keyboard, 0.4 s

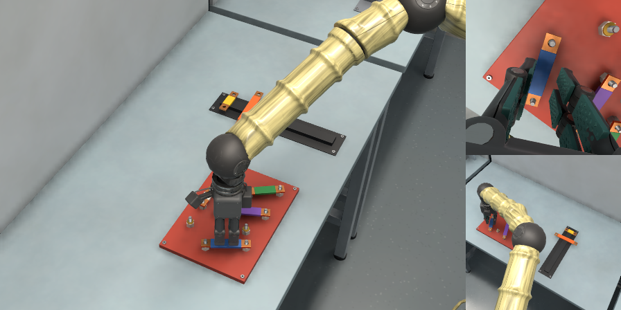R 23 1220 954, 1 100 -1, -1 1 100, 29. Base. Camera 1289, 2 72 70, 100 -3 0

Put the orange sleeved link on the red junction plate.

> d8 r16 w61 q9 z10
